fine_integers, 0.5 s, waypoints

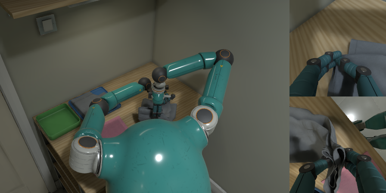R 332 -147 925, -8 2 -100, -93 36 8, 0, tips 0 -10 145, 12 4 147, -12 5 147. L 509 -300 821, 5 -68 -73, -93 25 -29, 0, tips 0 2 146, 12 0 147, -12 -9 148. Base. Camera -436 239 1820, 68 -28 -67, -35 -94 4
33233,-14726,92496,17436,-25517,-936,0,0,-974,14540,1151,436,14697,-1152,471,14724,50903,-30007,82088,14860,-21609,8878,0,0,228,14551,1152,-11,14653,-1151,-901,14790,0,0,0

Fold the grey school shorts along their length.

33232,-14727,92505,17430,-25517,-945,38,0,1558,13071,1152,-1562,13602,-1151,-1582,13589,50892,-30012,82982,14881,-21604,8835,51,0,-1371,13651,1152,1189,14053,-1151,808,14089,3,0,1
